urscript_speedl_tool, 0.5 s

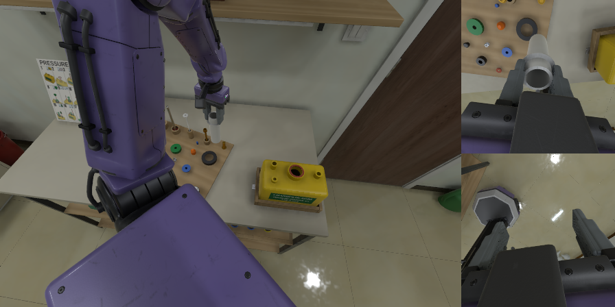R 652 282 -250, 0 100 0, 67 0 -74, 94. L -56 462 462, -1 100 0, 90 1 -44, 37. Base. Head 48 56. Camera 747, 0 83 56, 100 0 0

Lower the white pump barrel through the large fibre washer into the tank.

speedl(in_tool([0.000, 0.000, 0.000, 0.00, 0.00, 0.00]), a=5) # right
rq_move(0) # right
speedl(in_tool([0.030, 0.231, -0.050, 0.01, 0.01, 0.53]), a=5) # left
rq_move(167) # left
set_base([0.000, 0.000, 0.000])
set_head([0.00, 0.00])
